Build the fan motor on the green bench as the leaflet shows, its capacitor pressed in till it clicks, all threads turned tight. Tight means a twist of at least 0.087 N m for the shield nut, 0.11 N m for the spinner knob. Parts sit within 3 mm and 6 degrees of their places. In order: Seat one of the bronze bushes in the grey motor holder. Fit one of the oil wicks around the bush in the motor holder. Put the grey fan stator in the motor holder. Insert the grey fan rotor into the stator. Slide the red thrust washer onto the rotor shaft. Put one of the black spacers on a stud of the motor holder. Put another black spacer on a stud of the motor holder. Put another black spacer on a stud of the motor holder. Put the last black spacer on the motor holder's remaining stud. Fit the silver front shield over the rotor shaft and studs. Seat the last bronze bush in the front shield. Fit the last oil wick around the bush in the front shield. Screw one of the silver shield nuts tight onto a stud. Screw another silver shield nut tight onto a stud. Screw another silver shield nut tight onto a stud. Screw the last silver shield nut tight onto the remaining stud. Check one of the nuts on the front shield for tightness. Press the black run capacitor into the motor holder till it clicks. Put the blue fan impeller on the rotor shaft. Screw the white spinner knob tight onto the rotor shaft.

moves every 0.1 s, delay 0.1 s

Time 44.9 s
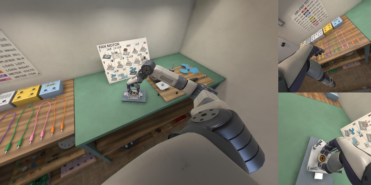C547 R490621365505599490406508533027t515520624i524563626m506562626r490543557l478541552e584590331 L370556238500600500559500419096t515512623i521394624m504394625r487393622l472396602e386549146

R501502497507500504500i499495498l500501499
R501503498505500502500r500501499
R500504499
hold
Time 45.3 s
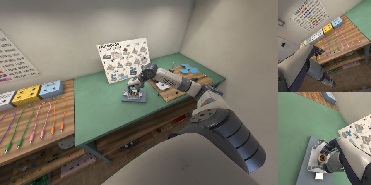C547 R490622365500600500406500533027t514520625i524563625m506563626r490543557l478542551e588589328 L370556238500600500559500419096t515512623i521394624m504394625r487393622l472396602e385549146

hold
hold
Rt501507499i500497500m500496499
Rt500502500i500499500m500498500
